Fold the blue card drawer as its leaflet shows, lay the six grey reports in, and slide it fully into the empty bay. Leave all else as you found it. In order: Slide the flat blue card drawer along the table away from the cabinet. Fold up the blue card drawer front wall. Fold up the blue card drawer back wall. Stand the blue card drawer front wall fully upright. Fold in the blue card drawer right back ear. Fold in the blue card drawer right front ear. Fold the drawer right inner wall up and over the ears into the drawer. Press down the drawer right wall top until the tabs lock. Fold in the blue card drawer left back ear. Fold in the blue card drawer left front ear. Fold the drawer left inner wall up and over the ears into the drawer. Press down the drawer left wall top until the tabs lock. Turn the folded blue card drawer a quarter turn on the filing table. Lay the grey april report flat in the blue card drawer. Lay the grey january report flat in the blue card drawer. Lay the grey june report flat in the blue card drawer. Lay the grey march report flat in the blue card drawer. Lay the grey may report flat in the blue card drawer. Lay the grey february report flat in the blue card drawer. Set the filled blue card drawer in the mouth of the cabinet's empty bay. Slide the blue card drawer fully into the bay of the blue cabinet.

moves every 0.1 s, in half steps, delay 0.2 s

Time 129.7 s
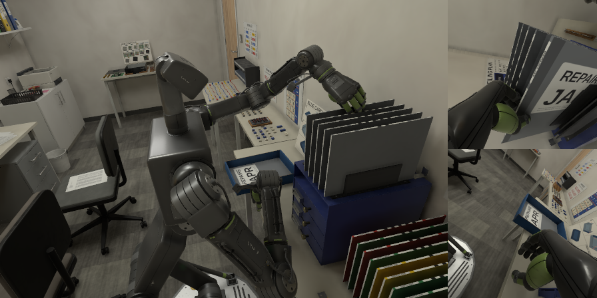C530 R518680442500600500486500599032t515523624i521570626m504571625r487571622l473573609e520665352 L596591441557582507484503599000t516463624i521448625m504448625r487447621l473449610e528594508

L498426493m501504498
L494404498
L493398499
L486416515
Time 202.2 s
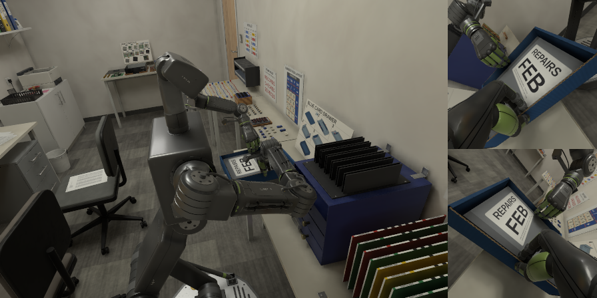C530 R533681495514599503478500598000t516539624i521550626m505551624r488551623l472549609e543634395 L521683551514599502478501598000t515463623i521451624m504451624r487451622l473451610e447604557

B486499500
B474499499
B463499499
B453498499
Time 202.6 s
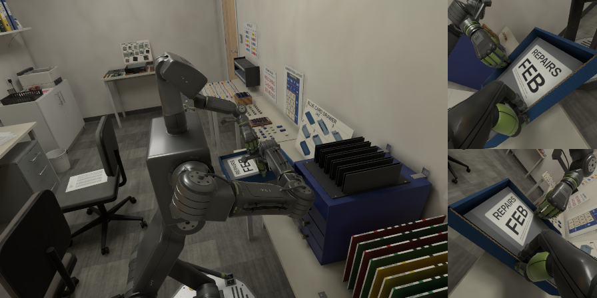C530 R531682494513599503478500598000t515539624i521550626m503551625r487551623l472549609e541634394 L518683550513599502479501598000t515463623i521451624m504451624r487451622l473451610e444604556

B445497499
Rm501494497r502491495 B440498498
B438498498
B437497498
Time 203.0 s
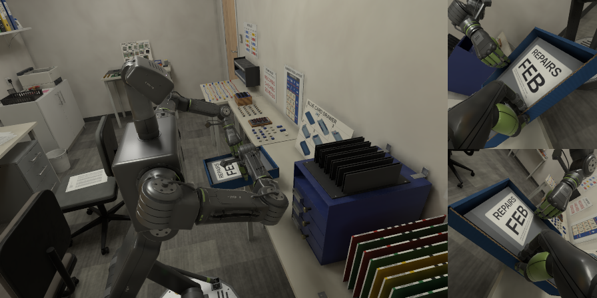C530 R508681488514599503478500598000t515539624i521550626m503551625r487551622l472549609e521634390 L496682544514599502479501598000t515463623i521451624m504451624r487451622l473451610e424604552

B440497499
B445498499
B452499499
B461499499
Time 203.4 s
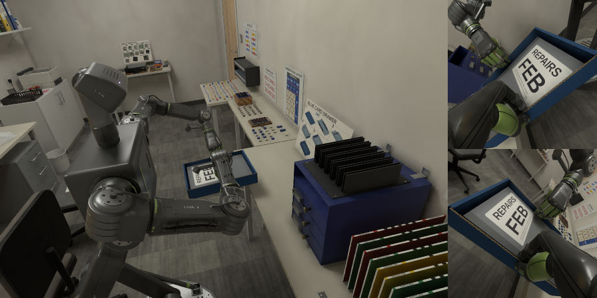C530 R482681482514599503479500598000t515539624i521550626m504551625r488551622l472549609e494634383 L470682538514599502479501598000t515463623i521451624m504451624r487451622l473451610e399604546

B472499499
B484499499
L505494496502498501500
hold
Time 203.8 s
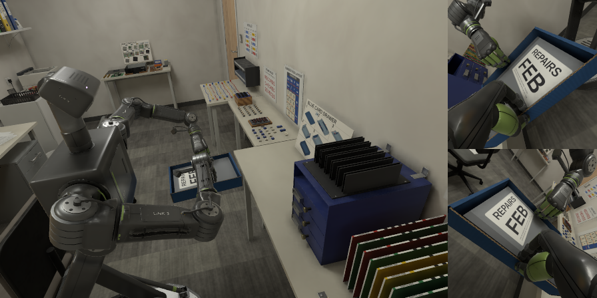C530 R466681479514599503479500598000t515539624i521550626m504551625r488551622l472549609e477634380 L454682535514599502480501598000t515463623i521451624m504451624r487451622l473451610e383604542

hold
hold
hold
hold
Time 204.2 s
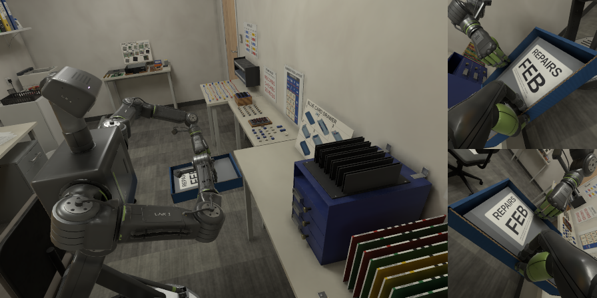C530 R468682479513599502479500598000t515539624i521550626m504551625r488551622l472549609e476634379 L456683535513599503479500598000t515463623i521451624m504451624r487451622l473451610e381604542

hold
hold
Li499518490m500507496r501504498
hold
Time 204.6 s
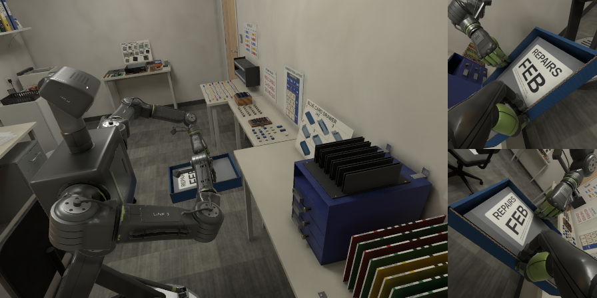C530 R467681478514599503479500598000t515539624i521550626m504551625r488551622l472549609e476634379 L455682535514599503479500598000t515463623i521451624m504451624r487451622l473451610e381604542

R502488484 L502486484
R516476449501502498500 L516474449501500498500
R530464419501502496500 L531462420501502496500
R535462409501502496500 L537460410502502494500
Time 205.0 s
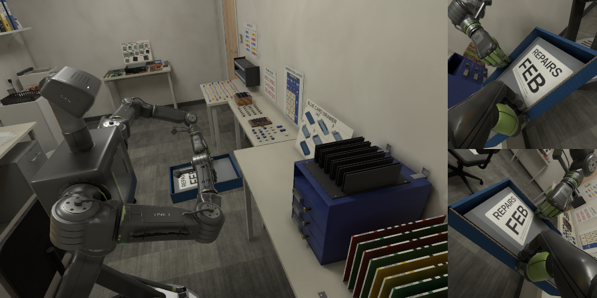C530 R468680476514599503479500598000t515539624i521550626m504551625r488551622l472549609e476634378 L456682533514599503479500598000t515463623i520452624m503451624r488451622l473451610e381604542

R535462409501504496500 L537460410
R534464413 L533462414501500496500
R533462414500502497500 L533462414501500496500
R533462414501502496500e505472418 L533462414501500496500
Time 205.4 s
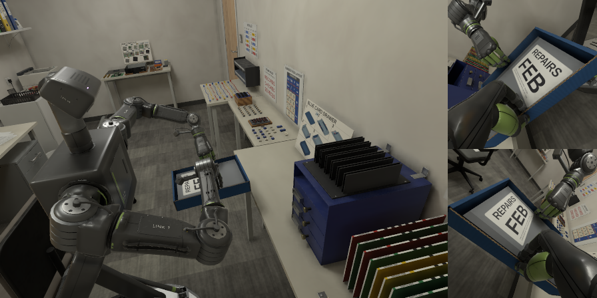C530 R476673457517598503481500598000t515539624i521550626m504551625r488551622l472549609e481631360 L465674513516599503481500598000t515463623i520451624m503451624r488451622l473451610e384604542

R534462413501502496500e501468417 L534460413502502494500
R534462410501502496500 L534460413501502496500
R534462410500504497500 L536460411499500494500t505469485e559496495
R534462413500504497500 L533462414501500496500i499519489e565490492
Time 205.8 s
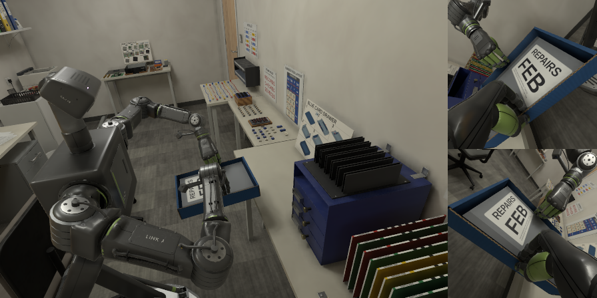C530 R483666438520598504481500598000t515539624i521550626m504551625r488551622l472549609e482626341 L473667495520598504482500598000t515463623i520451624m503451624r488451622l473451610e392604542

R534464413501502496500 L534462417501502496500e567490489
R536464411501502496500 L535462416501502493500e573490483
R535466416500504497500 L536464417e574488479
R537468420499504494500 L538468421502502494500e576488473
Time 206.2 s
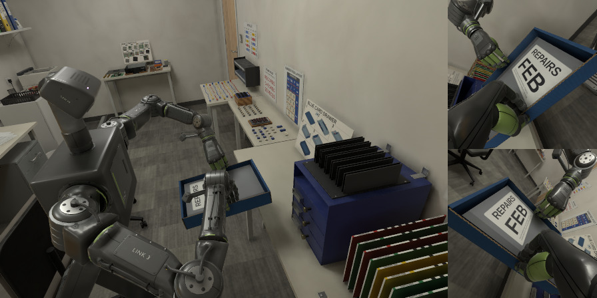C530 R491659419523597504483500598000t515539624i521550626m504551625r488551622l472549609e477620322 L482660476523597504483500599000t515462623i521451624m503451624r488451622l473451610e407603540

R537472423499504494500 L540470425501502493500e576488468
R539476427501504496500 L542474429501502493500e574492463
R542478429501506493500 L545476431501502493500m502508495e571490461
R541482433501506493500 L547480435501504493500e570492455
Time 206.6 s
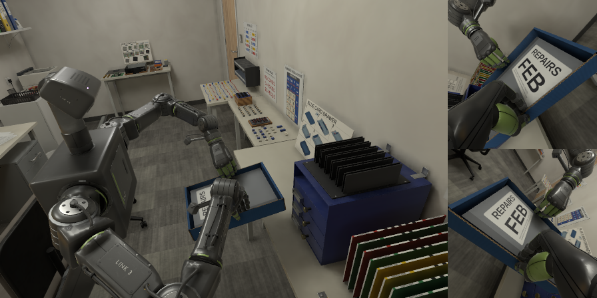C530 R500654402527596504484500599000t515539624i521550626m504551625r488551622l472549609e470616308 L491655458526596504485500599000t515462623i521451624m503451624r488451622l473451610e423600535

R542482436501506493500 L551480438502504491500e564492453
R542482439501506493500e475496473 L551482441502504491500e558492451
R533486447499506494500e482494481 L539486449501504493500e549496460
R518484473501504496500e490492490 L521484473e524494478
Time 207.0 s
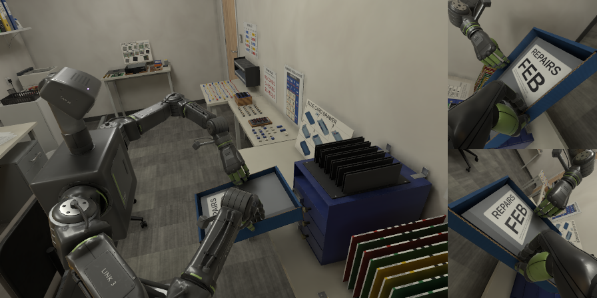C530 R510651387532595504488500599000t515539624i521550626m504551625r488551622l472549609e463613299 L503652444531595504488499599000t516462623i521451624m506451623r488451622l473451610e438598525

R501496496i498479490r501490494 Le508504493
L495494506
hold
hold
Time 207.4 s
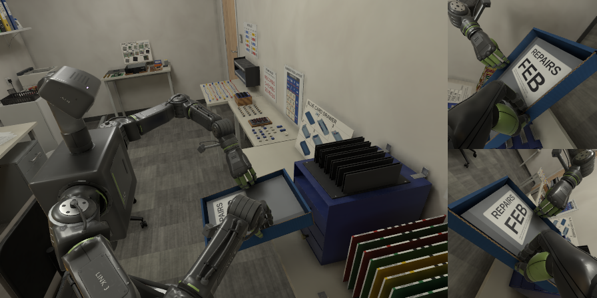C530 R513650381534594504489500599000t515539624i521550626m504551625r487551622l472549609e460612296 L507651438533594504489500599000t516463623i521451624m506451623r488451621l473451610e444598519

R509492515502504501500e518514516 L516490515502502501500
R524490528500508503500e534516534 L535486530502504504500
R530490526500506503500e531506532 L538488527500504503500
R532488514 L535490514
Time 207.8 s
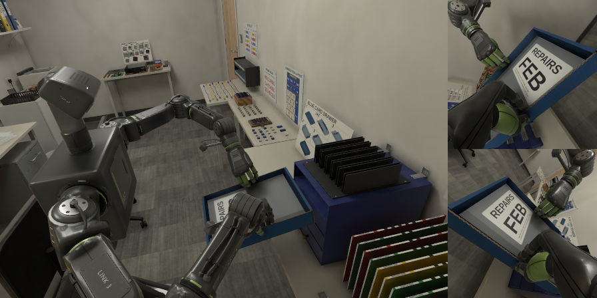C530 R515650383533594504490500600000t515539624i521550626m504551625r486551622l472549609e461613298 L510651441533594504490499600000t516463623i521451624m506451623r488451621l473451610e445599519

R524494506 L524496506
R516494502 L516492502
R506492502 L506490502
R499494502 L498494503
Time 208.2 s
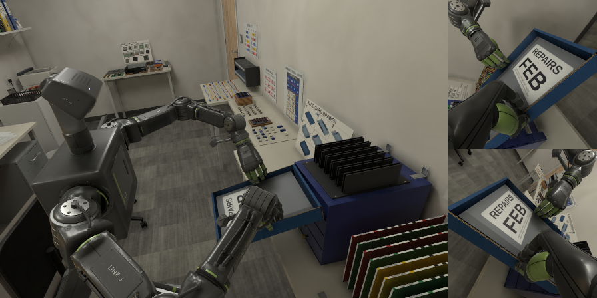C530 R522650386532595503492500600000t515539624i521550626m504551625r486551622l472549609e466614303 L518650444532595503492499600000t516463623i521451624m506451623r488451621l473451610e447601517

R495506509 L495506509
R496518515 L496518515499500502500
R503508510499500504500 L498508509498498506500t503470485r500502499
R510486500499498512500 L500486500499496512500
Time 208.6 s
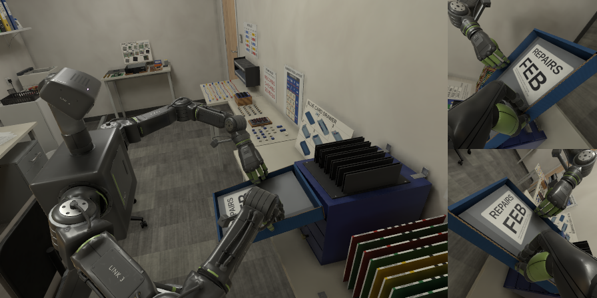C530 R523651387532595503492500600000t515539624i521550626m504551625r486551621l472549609e467615304 L518652445532595504492499600000t516463623i521451624m506451623r488451621l473451610e447602517

R519468495498496516500 L506470495499494517500
R526462495497496520500 L511464493497492520500
R527462498498498519500 L515466497497494518500
R523470503497498513500 L516472499499498514500
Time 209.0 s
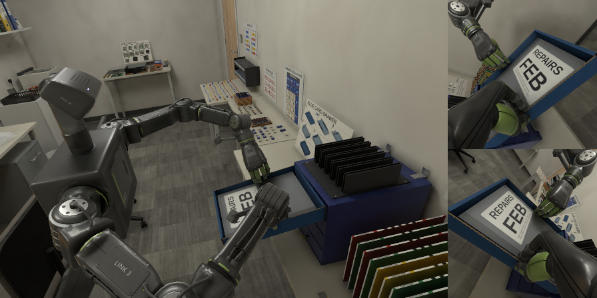C530 R526649387523597503488500599000t515539624i521550626m504551625r486551621l472549609e470615308 L520650445522597503489500599000t516463623i521451624m506451623r487451621l473451610e449602514

R512480501497500508500 L507480501498498509500
hold
R494492501500502500500
hold
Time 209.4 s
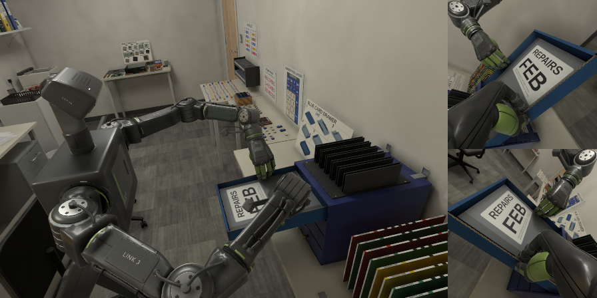C530 R530645387513599502487500599000t515539624i521550626m504551625r486551621l472549609e475612315 L523647444513599501486500599000t516463623i521451624m506451623r487451621l473451610e453600509

hold
hold
L498494503
L495494504
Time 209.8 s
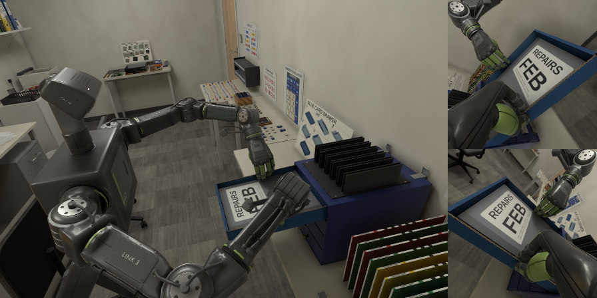C530 R530645387514599502487500599000t515539624i521550626m504551625r486551621l472549609e475612315 L522646444513599501486500599000t516463623i521451624m506451623r487451621l473451610e453600509

L495494504
hold
hold
R518490503 L516490505502500501500
R538486507 L537488508
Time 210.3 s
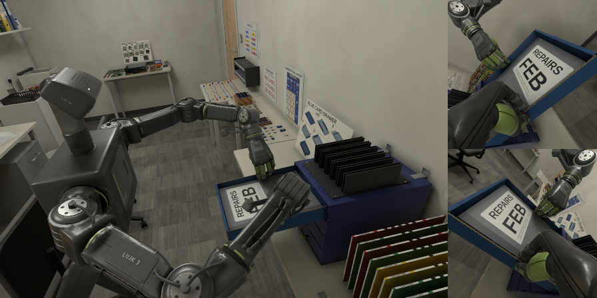C530 R530645387514599502487500599000t515539624i521550626m504551625r486551621l472549609e475612315 L523647444513599501486500599000t516462623i521451624m506451623r487451621l473451610e453600510

R551488509499502502500 L550488511
R554490512 L551490512
R544492509500502497500 L543492510
R528492506502502494500e514490531 L528494506501500496500e520496465
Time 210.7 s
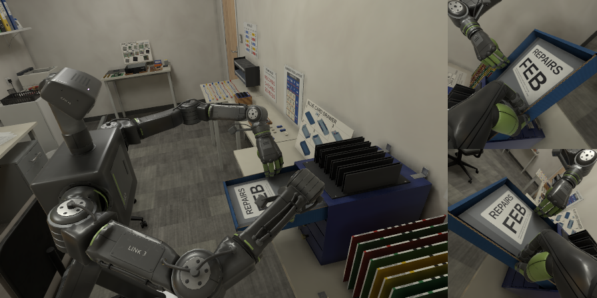C530 R539645389512599501487500599000t515539624i521550626m504551625r486551621l472549609e479611322 L532646446513599502486500599000t516462623i521451624m506451623r487451621l473451610e457601503

R515494504502502491500e508494516 L512494504502500491500e511496483
R503494502500502490500e504500505 L503494502502500491500e504500495
R499494502
Rt504537479m501494497
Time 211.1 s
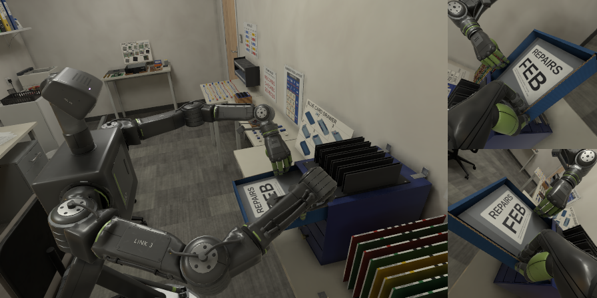C530 R546645390517599502487500599000t515539624i521550626m504551625r486551621l472549609e482609328 L538646447516599502487500599000t516462623i521451624m506451623r487451621l473451610e460600497

R497494500 L497494500501500498500
hold
hold
R496498502 L494498501
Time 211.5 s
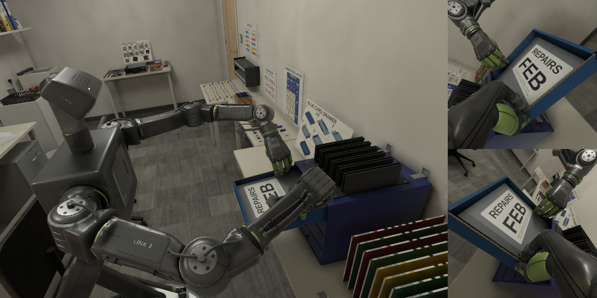C530 R547645390518598502487500599000t515539624i521550626m504551625r486551622l472549609e481610328 L539646447518598503487499599000t516462623i521451624m506451623r487451621l473451610e460601497

R497504500500500500500t503529486i499484493m500496498r502492496 L494506501t503478491i498516492m499507496
R497504500t501511496i500495498m500499499r501497499 Lt501492498i499505498m499502499r500501500
R497504500500500500500t500499500i501501500m500501500r500501500l500501500 Lt500501500i500499500m500499500r500499500l500499500
Rt501497500i501503500m500503500r500503500l500504500 Lt500503500i500497500m501496500r500496500l500496500
Rt500495500i500505500m500505500r500505500l500505500 Lt500504499i500495500m501495500r499493501l499495500
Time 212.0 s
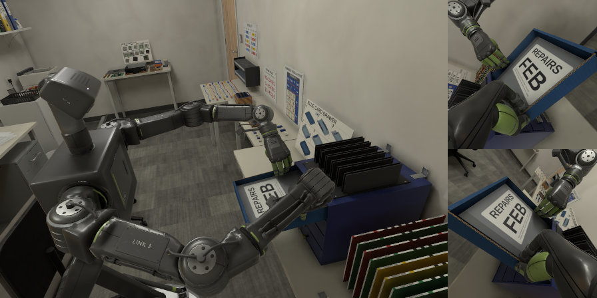C530 R546645390518598502486500599000t514539624i519550626m504552625r486552622l472549609e481610328 L539646447519598503487500599000t515463623i521451624m506451623r487451621l473451610e460601498

Rt500489500i500515500m500513500r499514500l499516501 Lt500509500i500486500m500487501r500489500l500485500
Rt500491500i501515500m500510501r501512500l500512500 Lt500507501i500483501m499489502r501492499l500485500
Rt500496500i500509500r501507500 L497502500t500503501i500482501m498492501r501492499l500489500
Ri500506500l501505499 L497502500i500486502m498497501r500494500
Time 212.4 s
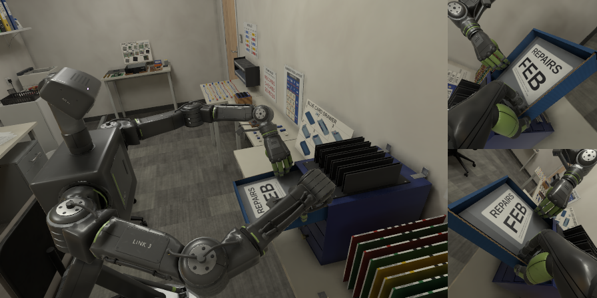C530 R547646390518598502487500599009t515533624i520557626m504558625r486558622l472556610e481610328 L539647447518598503487500599007t515468623i521447623m506444624r487444622l472444610e460601497

Ri500506501 Li500490502
R496496505t501500500i501507501m500501500r500501500l500504500 L496502502t500500501i500492501m499498500r500497501l500499500
R495484504i501507502l500502500 L494490501t500501500i500493502m500498500
R491470498t500494500i501511501m500506500r500506500l500506500 L491474498500500500500t500495500i500497501m500505500r500505500l500506500
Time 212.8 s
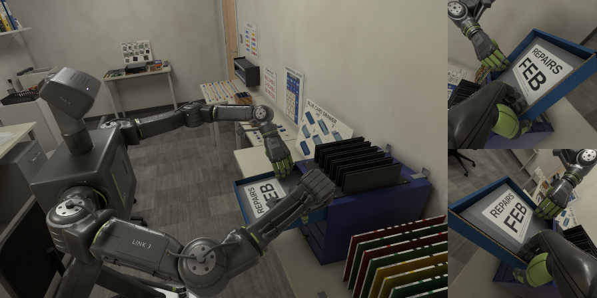C530 R546646390518598502487500599020t515529624i521562624m504564626r487565622l472566609e481610328 L539646447518598503487500599022t515471624i521432624m504436625r487436621l472433610e460601497

R479448488502504501500t500483500i500516500m500515500r501512500l500516500 L473452492501500496500t500494499i500503500m500504500
R463436479503506502500i500512500m500515500r501512500e488474463 L451440482502500491500t500495500i500506500m500505500r500506500l500507499e477464540
R454456465505510504500m500511500r500511500 L433458469503498482500t500496500i500505500m500505500r500505500l500507499
R452482450506516505500 L425486457504498475500i500505500r500505500l500506500
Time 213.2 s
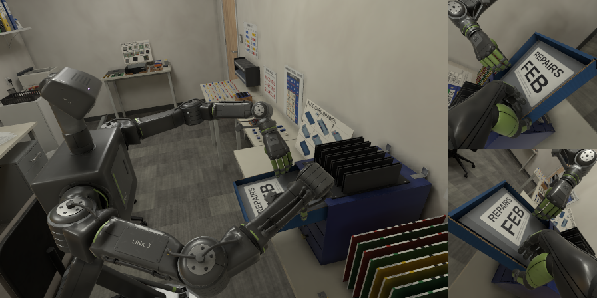C530 R545640389518598503488500599035t515523624i522575626m504571626r487571622l472574609e481608326 L537641446519598503487500599020t515468624i521428625m504439625r487438622l472437610e459599500

R453496443508520509500 L419502448504498472500t500497500i500506500m500505500r500506500l500505500
R452498438510522510500 L414506441504498468500t500496500i500505500m500505500r500505500l501504500e469474534
R449498435511524509500 L411508439504500468500i500505500m500505500r500504500e477468520
R445498434508524509500 L407506438504500468500t500496500i500506500m500504500r500503500e488478509
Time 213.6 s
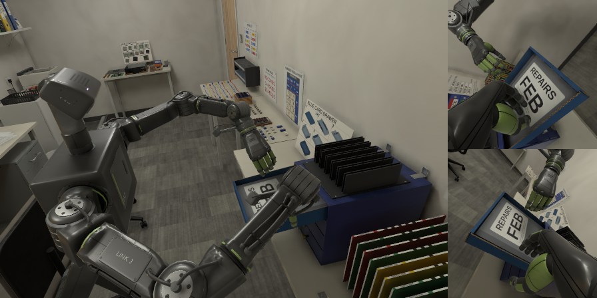C530 R534634379515599505499495600055t515512624i521582626m504582626r487582622l472584609e473607311 L522636438536593506485499599010t515464624i521434626m504444625r487445622l472445609e451593512

R445498434508522509500 L405506439504500468500t500496500i500506500
R446496436510522510500 L407506441503500467500t499496500i500506500
R448498437510524510500 L420514446502498468500i500506500
R448498437509524507500 L439524455502498474500i500506500
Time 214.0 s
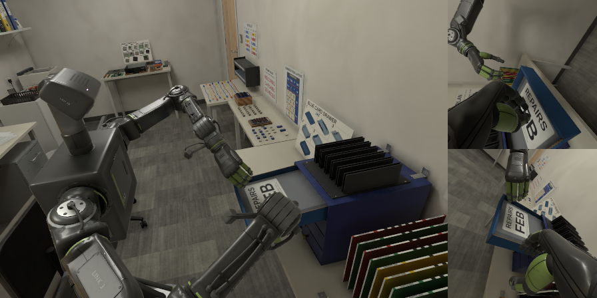C530 R522634365510599511517488598055t515512624i521582626m504582626r487582622l472584609e458609295 L503637424558581510484499599000t516460624i521441626m504449625r487449622l473447609e448588514

R460498454508516506500 L460540467502498481500t500496499i500503499m500502499
R481496483 L483558479500498490500t502483494i500509496m500505498
L501574488t504470486i499515493m501508496
R501498506499500502500 L509582495t503480491i499510495m501505497e508560483
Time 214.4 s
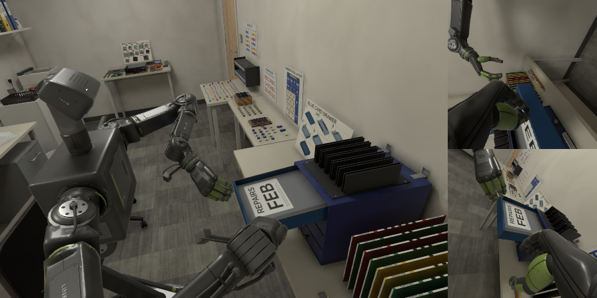C530 R512634352507598516534482592055t515512624i521582626m504582626r487582622l472584609e442607284 L490643414572568513483500599000t515458625i521447626m504449625r487449622l473447609e455597507

L505560496t501491496i499506497m500502498
L500524497t500501500i500502499m499500500
hold
Lt500500499i500502500
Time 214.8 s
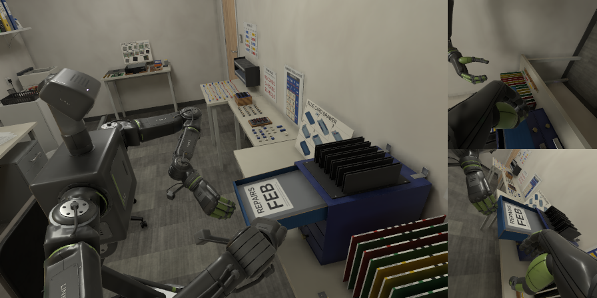C530 R512634352506598516534483592055t515512624i521582626m504582626r487582622l472584609e442607284 L491659412573567513483500598000t515453623i521446625m504450625r487449622l473447609e457610504

hold
L509498505
L525498507
L534496509
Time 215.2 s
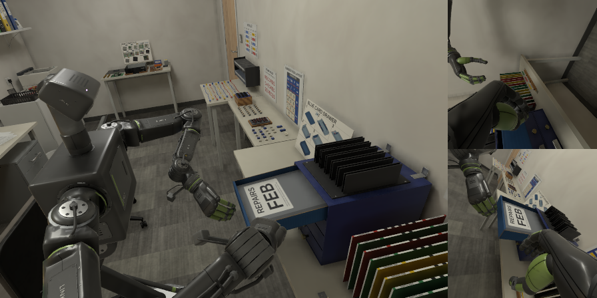C530 R511634352506598516534483592055t515512624i521582626m504582626r487582622l472584609e442607283 L491659411573567513483500599000t515456623i522446626m503450625r487449622l473447609e457610503

L534494509t500497500m501501500
L544492511500500497500r500499500
L563490516
L575490520m500501499e502474497
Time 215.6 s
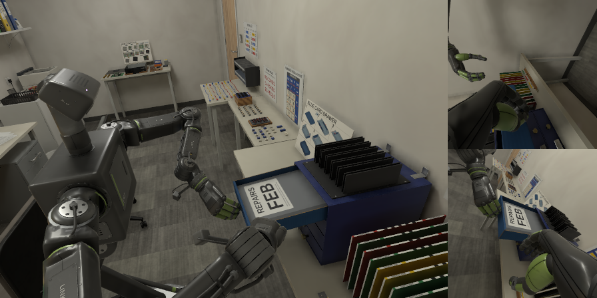C530 R511634352506598516534483592055t515512624i521582626m504582626r487582622l472584609e442607283 L496659412573568512484500599000t515456623i522446626m504450625r488451621l475449608e456609504

Re498494499 L584490522t501497499i499503499l497498501
L590492521
L590492521
L584494519
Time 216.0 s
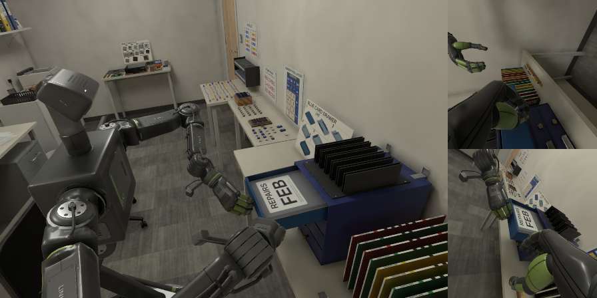C530 R511634352506598516534483592055t515512624i521582626m504582626r487582622l472584609e442607284 L509657414574567512484500599000t515456624i521446626m504450625r488452620l475449608e456604504

L579494518t500497499i500502499
L578494517
L573496516
L570496514500500500500
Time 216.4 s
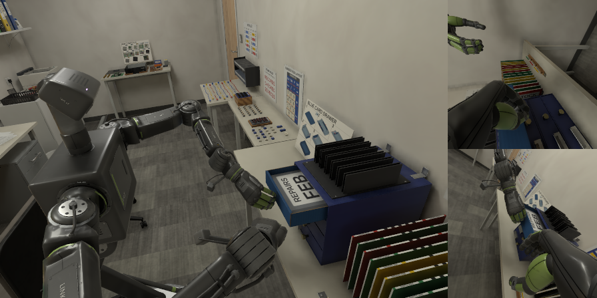C530 R512634352506598516534483592055t515512624i521582626m504582626r487582622l472584609e442606284 L528656417573567512483500599000t515456624i521446626m504450625r488451620l474448609e458600501

L565496515
L557498514
L544498511
L528496509
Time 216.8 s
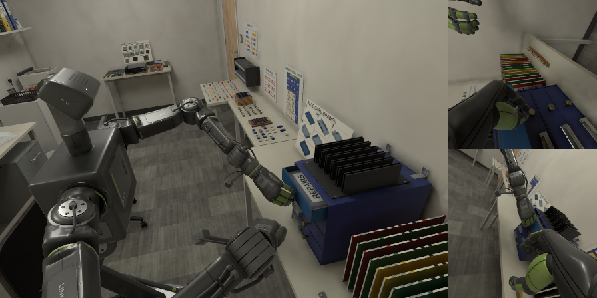C530 R512634352506598516534483592055t515512624i521582626m504582626r487582622l472584609e442606283 L543656420573567512484500599000t515456624i521446626m504450625r488451621l474448609e462595494

hold
L502496504
hold
Li500503499
